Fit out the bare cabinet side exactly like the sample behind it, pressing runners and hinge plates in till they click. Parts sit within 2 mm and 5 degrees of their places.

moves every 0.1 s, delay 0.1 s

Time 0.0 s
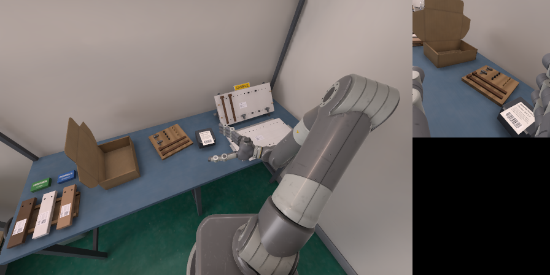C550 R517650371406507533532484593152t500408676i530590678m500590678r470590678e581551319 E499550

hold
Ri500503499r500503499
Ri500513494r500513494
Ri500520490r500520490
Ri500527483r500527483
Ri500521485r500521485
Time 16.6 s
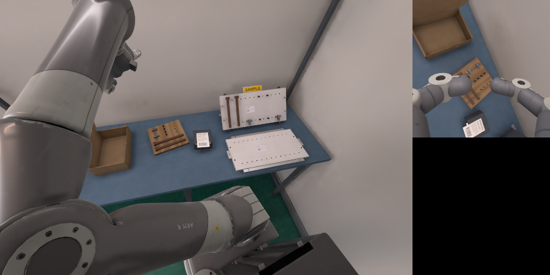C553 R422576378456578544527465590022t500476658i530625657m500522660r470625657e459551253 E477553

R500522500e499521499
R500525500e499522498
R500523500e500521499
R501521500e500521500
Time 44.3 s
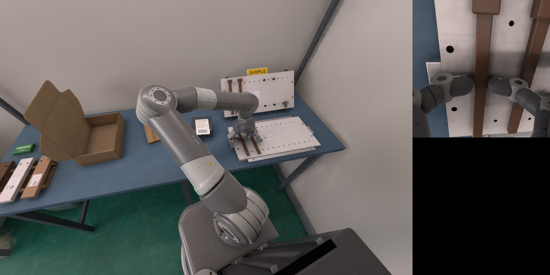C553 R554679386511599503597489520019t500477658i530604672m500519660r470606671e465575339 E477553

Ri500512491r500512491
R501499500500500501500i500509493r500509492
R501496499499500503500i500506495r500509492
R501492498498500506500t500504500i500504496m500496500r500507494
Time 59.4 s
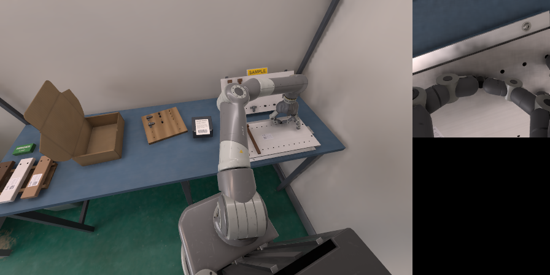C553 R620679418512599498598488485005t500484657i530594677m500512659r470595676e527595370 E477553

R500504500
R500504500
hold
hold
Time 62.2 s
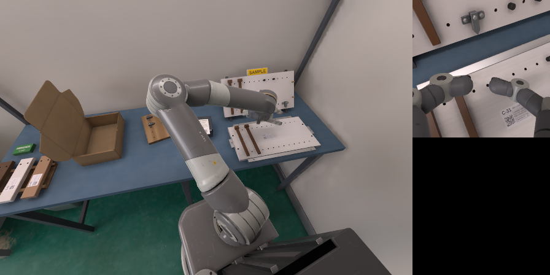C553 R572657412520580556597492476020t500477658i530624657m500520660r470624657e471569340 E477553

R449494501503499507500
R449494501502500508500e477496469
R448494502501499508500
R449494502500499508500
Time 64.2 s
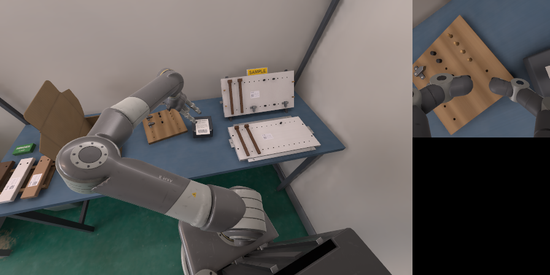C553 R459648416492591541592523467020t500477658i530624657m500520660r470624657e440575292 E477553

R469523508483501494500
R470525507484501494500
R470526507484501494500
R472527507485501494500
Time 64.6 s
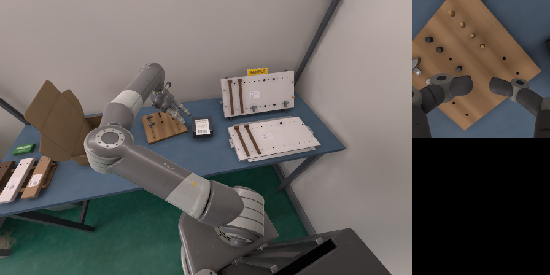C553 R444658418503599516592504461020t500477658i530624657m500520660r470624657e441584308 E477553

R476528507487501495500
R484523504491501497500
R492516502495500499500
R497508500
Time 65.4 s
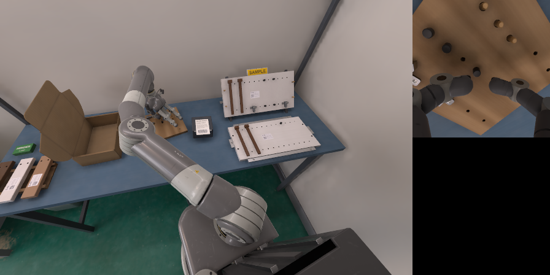C553 R433672421512599495591487460020t500477658i530624657m500520660r470624657e447597328 E477553

R499504500
R499508500500500501500
R499512500
R499513500
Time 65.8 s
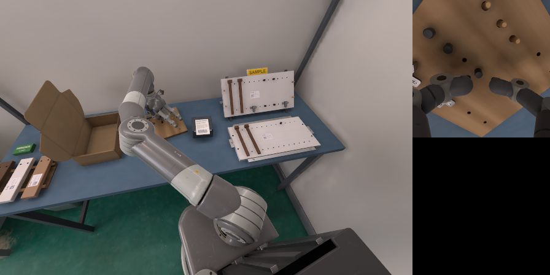C553 R433674421511599495591488460020t500477658i530624657m500520660r470624657e447598328 E477553

R499512500
R500509500
R500505500
hold
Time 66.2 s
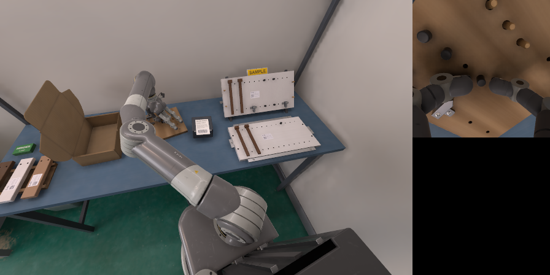C553 R433679421511599495591488460020t500477658i530624657m500520660r470624657e446600328 E477553

hold
Rt500503500m500497500
Rt500505500m500495500
hold
Rt500504500m500495500
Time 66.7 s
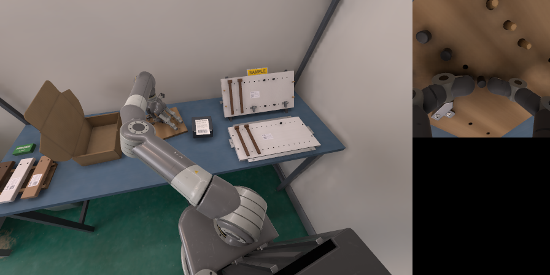C553 R432679421511599495591488460013t500481657i530624657m500517660r470624657e446600328 E477553

Rm500495500
Rt500503500m500495500
Rt500502498i500498502m500495497r500498502
Rt500506496i500495505m500489493r500493506
Rt500509494i500493506m500483489r500493506
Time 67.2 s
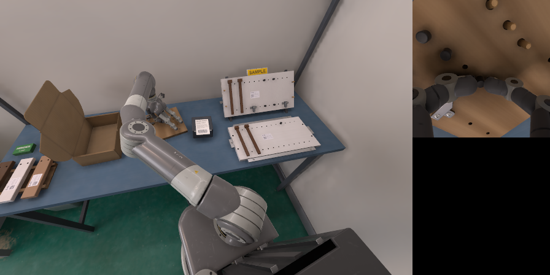C553 R433679421511599495591488460007t500483658i530624657m500513660r470624657e446600328 E477553

Ri500492506m500484490r500492506
Rt500511495i500492506m500483491r500492506
Ri500492506r500492506
Rt500511494i500492505r500492505
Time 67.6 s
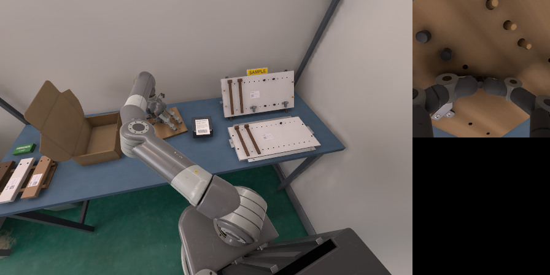C553 R433679421511599495591488460005t500484657i530615665m500512659r470615665e446600328 E477553

Ri500492505r500492505
R501494500i500492505r500492505
R502486500501500500500i500492505r500492505e499494495
R509475500506499502500i500492504e492485481
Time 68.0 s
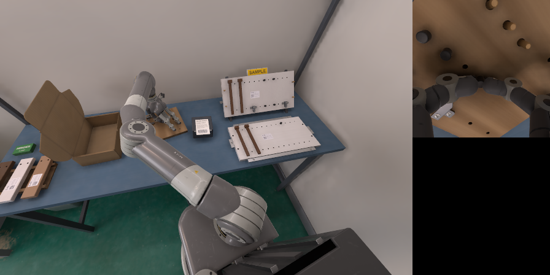C553 R433679421511599495591488460005t500484657i530605671m500512659r470605671e446600328 E477553

R518465500511499504500
R525461499515499506500
R529463500517499506500i500497501
R530466501517498506500
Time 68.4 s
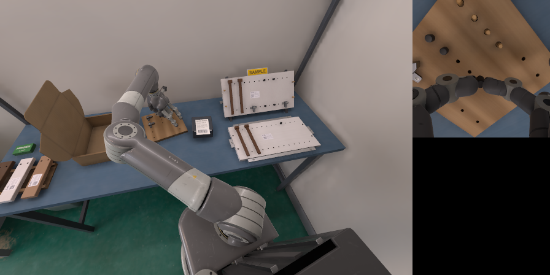C553 R439665421504599510592500461005t500484657i530597675m500512659r470599675e442589316 E477553

R530468501517498506500e496479465
R533470501517499505500e498482467
R535472500517499504500e501480470
R542476499517499503500e504479476
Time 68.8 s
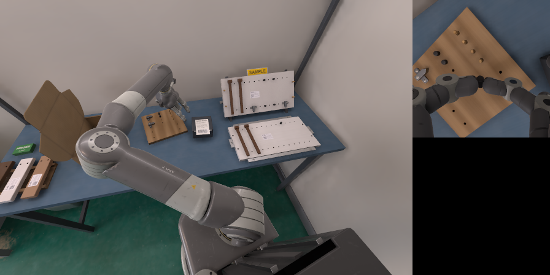C553 R453650422494593536592519466005t500484657i530595676m500512659r470599675e441578300 E477553

R549481498516499502500e506480482
R552490497513499501500e508483492
R553497497510499499500e508486500
R553503497507499497500e508490507
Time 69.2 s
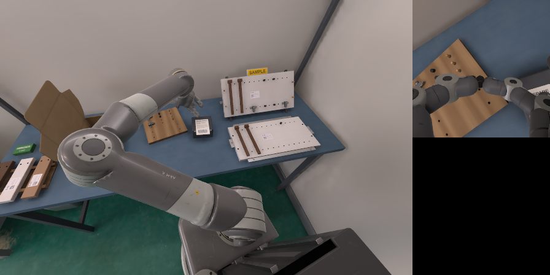C553 R473642422489582556592530474005t500484657i530595676m500512659r470599675e444569293 E477553

R552508496504500496500
R552513495502500495500
R550516494501500494500
R550517494500501494500
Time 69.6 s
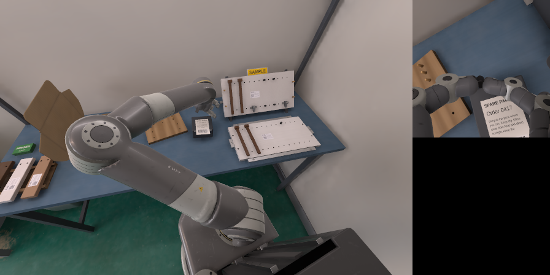C553 R497645420493578562594527477005t500484657i530595676m500512659r470599675e448564298 E477553

R550516493500501494500
R550514493500500494500
R551513492499500494500e509504528
R551512490499501493500e510505527
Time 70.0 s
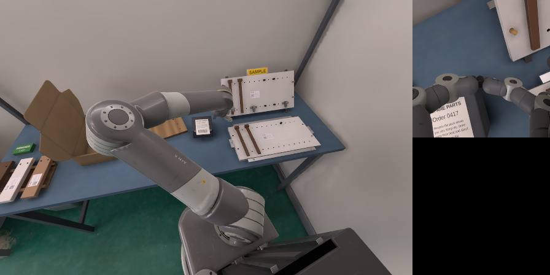C553 R519652417500578563596518477005t500484657i530595676m500512659r470599675e452563309 E477553

R551511489499501493500e513503527
R551508488499501494500e516501528
R552507487499500494500e519501529
R551506486498500494500
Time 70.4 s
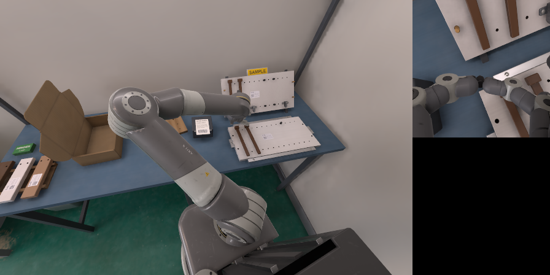C553 R542657412508578561597509476005t500484657i530595676m500512659r470599675e459565322 E477553

R550504485498501493500
R549501485498501493500
R550500484497500494500
R550501483496500495500
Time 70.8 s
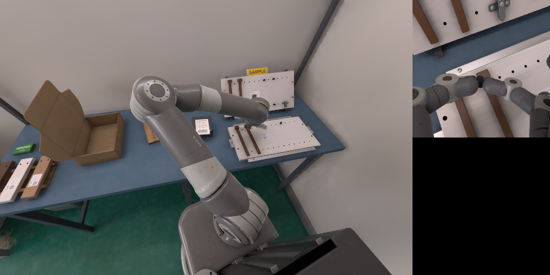C553 R565659405516579559597498476005t500484657i530595676m500512659r470599675e469565334 E477553

R551502482495501495500
R550502482493500496500
R549503482491500497500
R550504481489500498500e536504523
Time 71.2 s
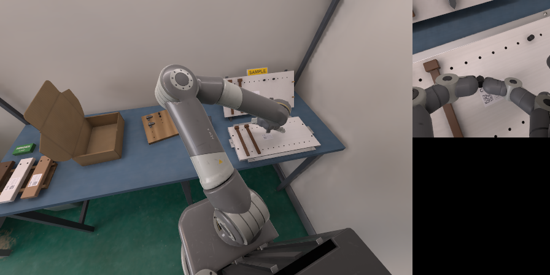C553 R587659397521582553597490477005t500484657i530595676m500512659r470599675e484563344 E477553

R548506480486500499500
R544507482483500501500
R539508484482500503500
R536510484482501504500
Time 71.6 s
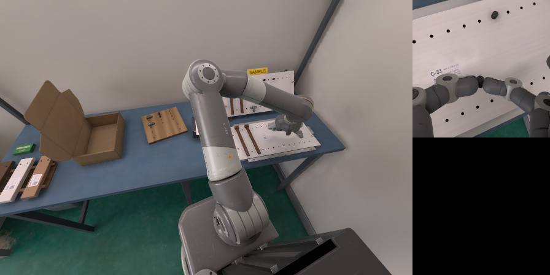C553 R608662389521591535597485480005t500484657i530595676m500512659r470599675e501565354 E477553

R533511485482501504500
R530514486483500504500e535526519
R527517487484500504500
R519518491489500503500
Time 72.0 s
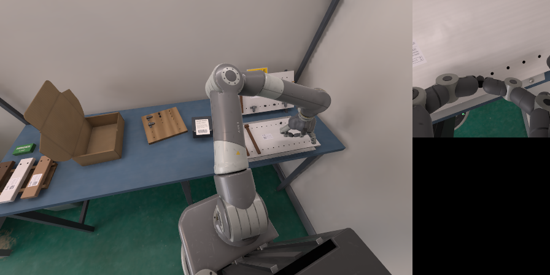C553 R623667381515598509598487484005t500484657i530595676m500512659r470599675e518574362 E477553

R510514496495500501500
R502508499498500500500
hold
R500500500
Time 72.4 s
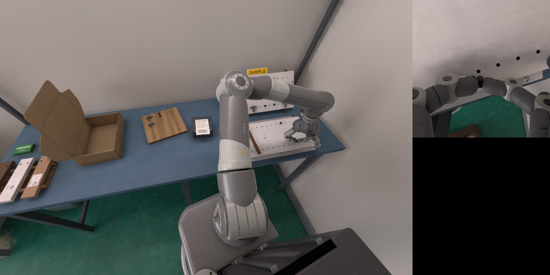C553 R628674378512599498598488485005t500484657i530595676m500512659r470599675e526580366 E477553

hold
hold
hold
R500502500
R499504500
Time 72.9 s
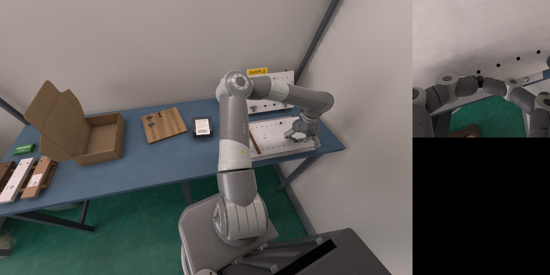C553 R628674378512599498598488485005t500484657i530595676m500512659r470599675e525580366 E477553

R499505500
R500505501
R500505500
R500506500
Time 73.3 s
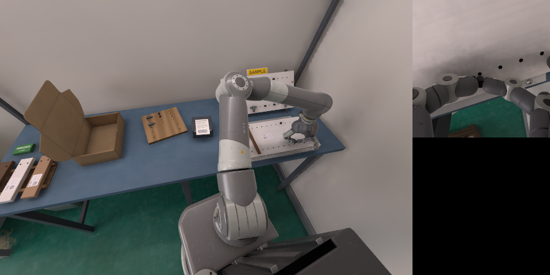C553 R628676379512599498598488485005t500484657i530595676m500512659r470599675e526581366 E477553

R500506500
R500505500
R500503500
hold
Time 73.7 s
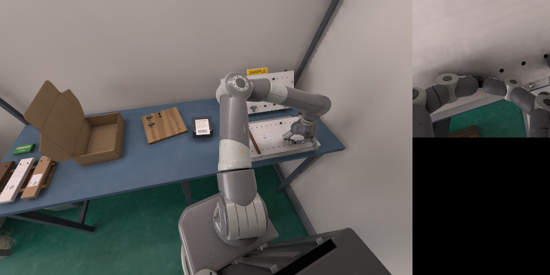C553 R628678379512599498598488485005t500484657i530595676m500512659r470599675e526583367 E477553

hold
R500503500
R500505500
R500504500
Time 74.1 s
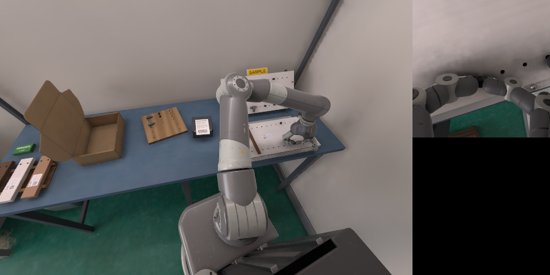C553 R628679379512599498598488485005t500484657i530596676m500512659r470599675e526583367 E477553

R499503500500499500500
hold
R500503499
Rt500510495m500485492
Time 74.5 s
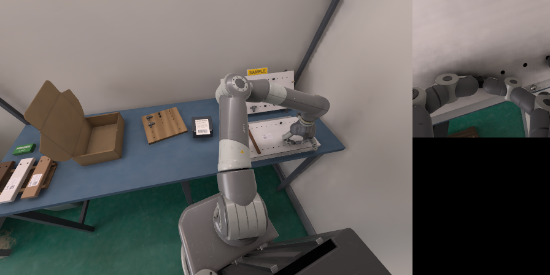C553 R628679379513599499598487486005t500484657i530596675m500512659r470599675e525583367 E477553

R500501500t500505498m500493497
R500499500t500499500i500500501m500499500
Rt500498500i500501500m500501500
Rt500497500i500499500m500502500
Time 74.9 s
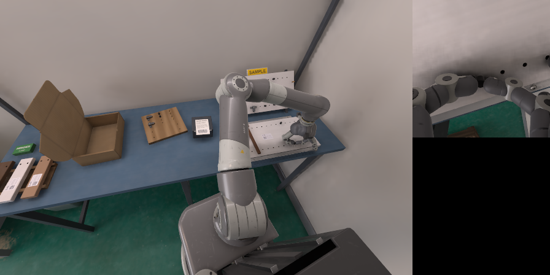C553 R628679379512599498598487486007t500483657i530597676m500513660r470599675e525583367 E477553

Rt500496499i500501499m500504499
Rt500495500i500507497m500506500r500509494
Rt500497500i500515492r500514491
R500499500i500520488r500519487
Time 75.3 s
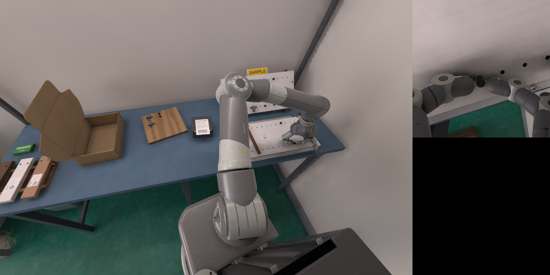C553 R628679379512599498598488486016t500479657i530601673m500518660r470603672e526583367 E477553

R499495500i500518487r500515489
R499488500501500500500t500501501m500499500r500511491
R490481502505500498500i500505496m500499500r500507495
R478476504510499496500i500508493e468478488
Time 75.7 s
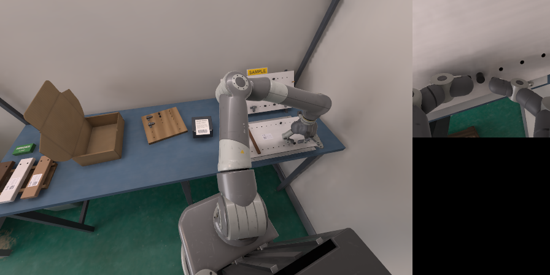C553 R628676379513599500598487485018t500478657i530618663m500519660r470621659e525581366 E477553

R469476506514497494500
R465480507515497493500i500504496
R464485507516498493500
R462487508516498493500i500501499e455480474
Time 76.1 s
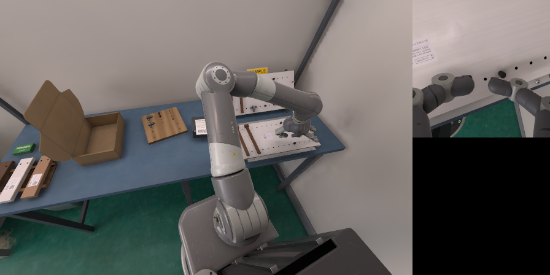C553 R614666382522595521597481486017t500479658i530624658m500519660r470624657e508570359 E477553

R457488510516497494500i500504496e454484473
R452489512514496496500i500504496r500501499e455488471
R451491513512496498500e458492471
R450493515510496500500
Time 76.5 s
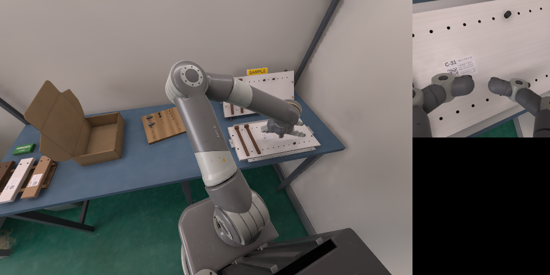C553 R595660388528586543596476485017t500479658i530622659m500519660r470624657e488562346 E477553

R450495516508495501500i500504496
R450497516506495503500
R451498516504496504500
R451499516502495505500
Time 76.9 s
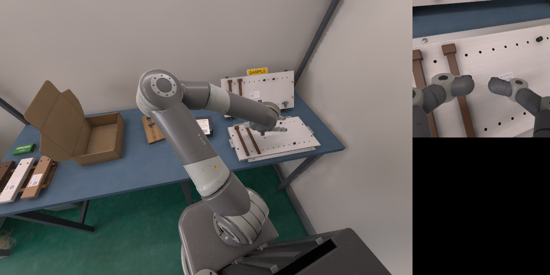C553 R572658395523581554597480489017t500479658i530622660m500519660r470625656e472561334 E477553

R450499516502495505500
R451498517502495505500
R451497516502495505500
R451496516502495505500
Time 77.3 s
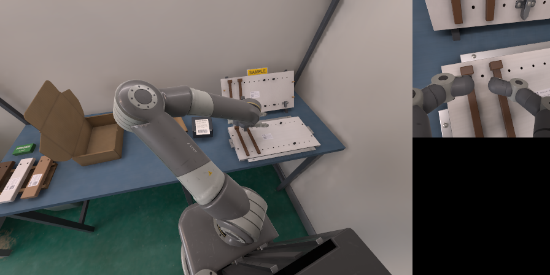C553 R550658402513580558599487496017t500479658i530622660m500519660r470625656e462561322 E477553

R450496516501495504500
R450495516501495504500
R451494516502495504500e486505479
R451493515501496504500
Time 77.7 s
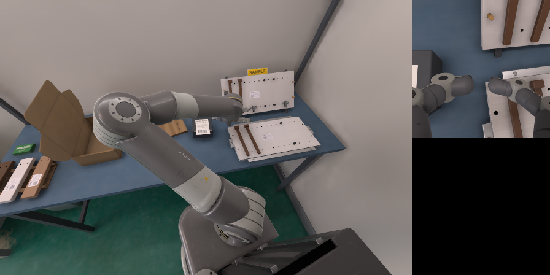C553 R528655409504580560600493502017t500479658i530622660m500519660r470625656e455561311 E477553

R450493515501496503500
R451493515501495503500
R451494515499496502500
R450496515497496501500
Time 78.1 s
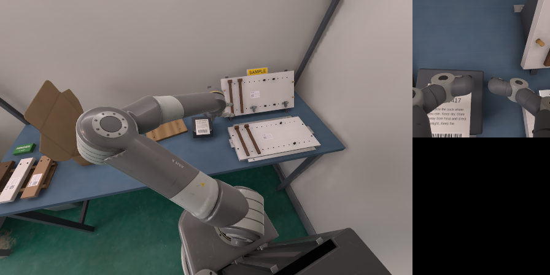C553 R506652416497579561600497509017t500479658i530622660m500519660r470625656e450564302 E477553

R449499514494496500500e491511494
R449502513492497499500
R449506513489498497500
R451510512485498496500
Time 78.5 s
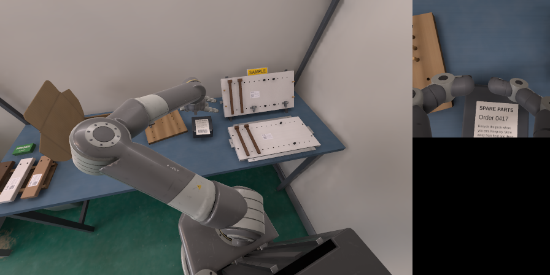C553 R483653422496585552599497513017t500479658i530622660m500519660r470625656e445568299 E477553

R456513510483499495500
R462514508483499495500e498522527
R466516506483499494500
R467518506483499494500
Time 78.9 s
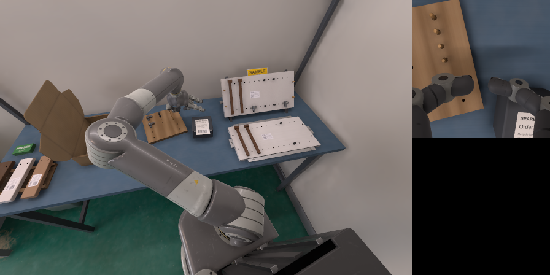C553 R464659426503596529598492516017t500479658i530622660m500519660r470625656e443578308 E477553

R469521507484499495500
R471523506485499495500
R480522504489499497500
R489517503494500499500
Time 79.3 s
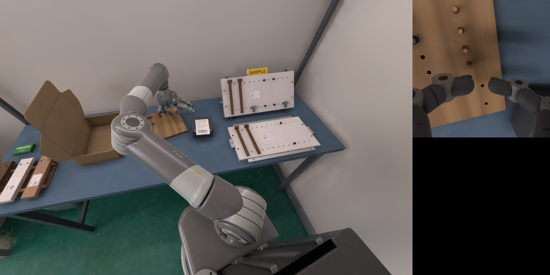C553 R451668427512599506597487519017t500479658i530622660m500519660r470625656e447588323 E477553

R496509501
R499504500
R499500500500499501500
R499499499
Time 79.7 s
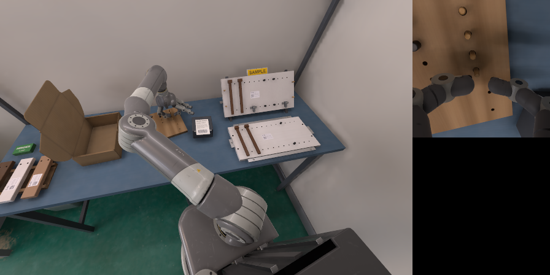C553 R449672428512599503597487519017t500479658i530622660m500519660r470625656e448593328 E477553

hold
R499503500
R498506500
R498510500
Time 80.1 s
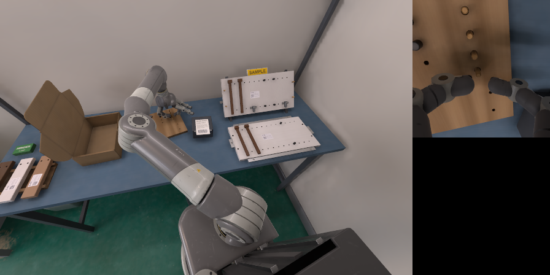C553 R449673428512599503597488520017t500479658i530622660m500519660r470625656e448592328 E477553

R499511500
R500511500
R501509500
R500506500
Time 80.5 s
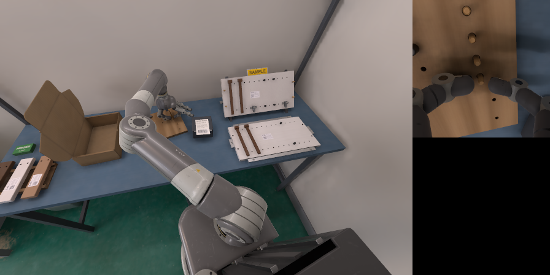C553 R449678428512599502597488520017t500479658i530622660m500519660r470625656e448595328 E477553

hold
hold
Rt500505500i500503497m500495500
hold
Rt500505500m500495500
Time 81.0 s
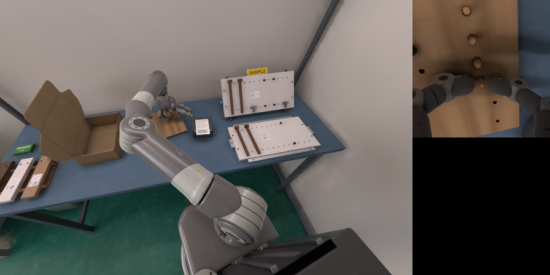C553 R449679428512599503597488520015t500480658i530622660m500518660r470625656e448595328 E477553

Rt500504500m500495500
Rt500504500m500495500
Rt500500499m500498499
Rt500509494i500501499m500484490r500495504
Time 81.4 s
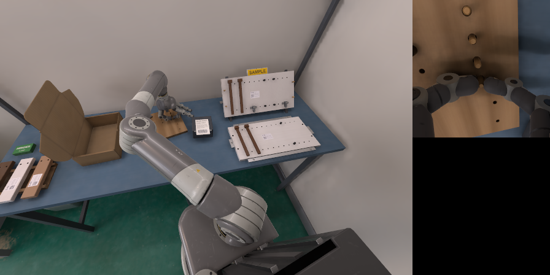C553 R449679428512599503597488520005t500485658i530621660m500513661r470625656e447595328 E477553

Rt500517487i500498502m500472478r500493506
Rt500522483i500494504m500467472r500493506
Rt500521485i500493505m500468474r500492506
Rt500522485i500492505m500466474r500492506
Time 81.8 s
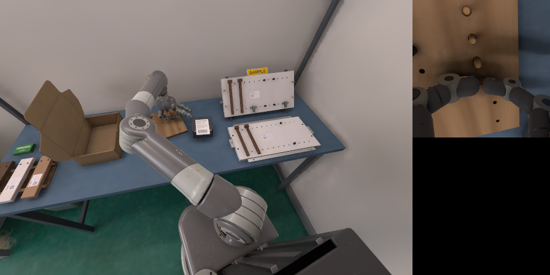C553 R449679428512599503597488520001t500486657i530617663m500510658r470619662e448595328 E477553

Ri500492505r500492506
Ri500492505r500492505
R500498500i500492505m500466473r500492505
R500491500t500522484i500492505r500492505
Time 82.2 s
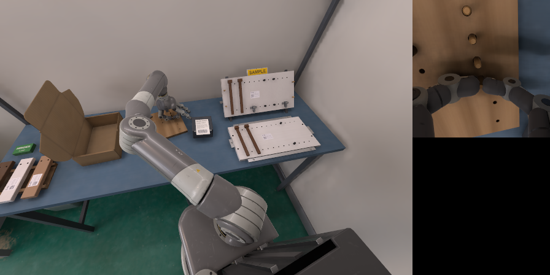C553 R449679428512599503597488520001t500486657i530607670m500510659r470610669e448595328 E477553

R502483499501498501500i500492504r500492505e499492494
R506475497506495502500r500493504
R510470495511493503500
R513472493515491504500i500497501
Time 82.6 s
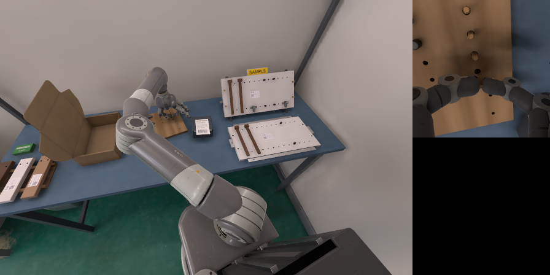C553 R450672427510599507597489523001t500486657i530598675m500510659r470600674e446591324 E477553

R515479493518489504500
R517484494519489503500
R518485494519489502500e497477461
R522486494519489501500e501477465
